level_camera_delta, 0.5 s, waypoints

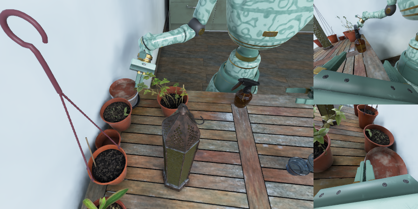R -120 576 548, -27 61 -75, -93 -37 3, 4. L 565 602 491, -96 14 24, 28 43 86, 110. Camera 676, -4 79 61, 100 6 0

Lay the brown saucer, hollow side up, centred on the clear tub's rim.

R499499501500500500515 L500500500
